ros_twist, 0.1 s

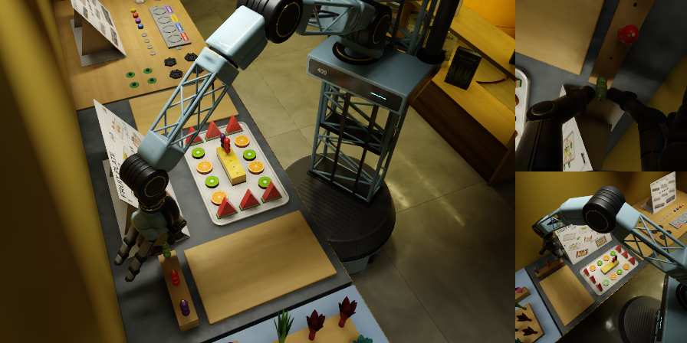R 901 -75 116, 0 0 -100, 99 -17 0, 17, tips 0 -21 176, 30 122 159, 0 19 178, -30 119 162. Base. Camera 1249 510 1129, -52 -41 -75, -62 79 0

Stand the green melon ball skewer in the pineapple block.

twist: {linear: {x: 0.000, y: 0.000, z: 0.000}, angular: {x: 0.00, y: 0.00, z: 0.00}}
gripper: {position: 0.002}
thumb: {thumb_x: 0.000, thumb_y: 0.000, thumb_z: 0.000}
index: {index_x: 0.000, index_y: -0.031, index_z: 0.021}
middle: {middle_x: 0.000, middle_y: 0.000, middle_z: 0.000}
ring: {ring_x: 0.000, ring_y: -0.011, ring_z: 0.009}
cmd_vel: {linear: {x: 0.000, y: 0.000}, angular: {z: 0.00}}
